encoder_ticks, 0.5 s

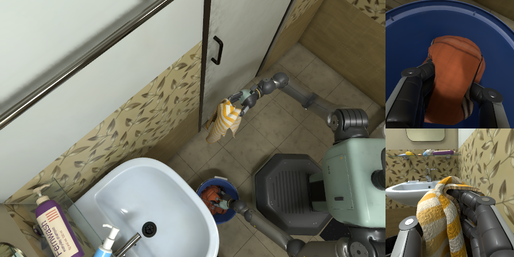R joints -5 35 34 126 -47 10 147, 544 -302 902, 78 60 16, 60 -80 4, 3, tips 0 -9 142, 23 3 144, 0 12 147, -23 -4 142. L joints 19 13 -59 57 0 -28 133, 549 52 242, 54 -21 -82, -35 -94 1, 3, tips 0 12 142, 23 -8 145, 0 -9 146, -23 -7 145. Torso joints 449. Camera 682 94 1898, 2 -30 -95, -100 -3 -1
1987,2443,2432,3486,1510,2161,3725,3,0,-9,142,23,3,144,0,12,147,-23,-4,142,2263,2197,1375,2694,2047,1734,3559,3,0,12,142,23,-8,145,0,-9,146,-23,-7,145,449

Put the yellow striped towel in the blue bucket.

1988,2444,2432,3485,1510,2161,3726,0,0,14,128,23,-9,138,0,-11,137,-23,-9,139,2263,2197,1375,2695,2046,1734,3560,88,0,56,144,23,-51,147,0,-51,147,-23,-51,147,449
